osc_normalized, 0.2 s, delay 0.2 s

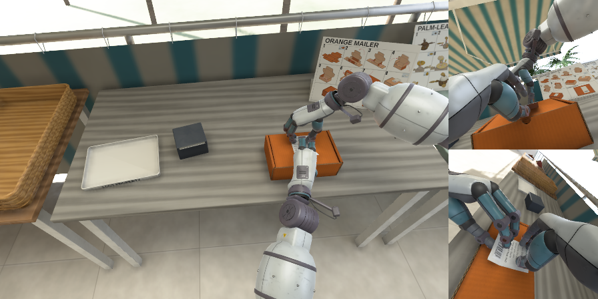R 759 -14 884, 0 0 -100, 21 98 0, 29, tips 21 32 154, 30 82 155, 6 81 155. L 682 -16 897, 78 -36 -52, -57 -4 -82, 25, tips 20 -36 153, 30 -81 155, 6 -81 154. Base. Camera 167 278 1590, 63 -1 -78, -7 -100 -4

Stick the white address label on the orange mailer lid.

[0.000, 0.000, 0.000, 0.000, 0.000, 0.000, 0.52, 0.002, 0.013, -0.001, -0.001, -0.009, -0.006, 0.000, 0.000, 0.000, -0.029, 0.000, -0.001, 0.000, 0.000, 0.000, 0.58, 0.000, 0.000, 0.000, 0.000, 0.000, 0.000, 0.000, 0.000, 0.000, 0.000, 0.000, 0.000]
